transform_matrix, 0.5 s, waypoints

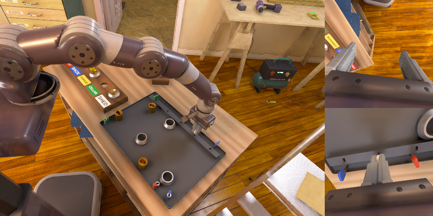R 97 -721 861, 0 0 -100, 81 58 0, 5. L 345 58 1100, 0 0 -100, 0 100 0, 94. Base. Camera -358 -466 1555, 64 -13 -76, -11 -99 7
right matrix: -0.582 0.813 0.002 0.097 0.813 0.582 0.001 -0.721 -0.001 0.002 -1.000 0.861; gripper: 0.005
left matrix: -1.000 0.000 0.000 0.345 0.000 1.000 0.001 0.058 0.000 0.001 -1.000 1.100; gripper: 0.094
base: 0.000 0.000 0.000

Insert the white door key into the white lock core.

right matrix: -0.582 0.813 0.002 0.108 0.813 0.582 0.004 -0.706 0.002 0.004 -1.000 0.929; gripper: 0.000
left matrix: -1.000 0.000 0.001 0.345 0.000 1.000 0.000 0.058 -0.001 0.000 -1.000 1.100
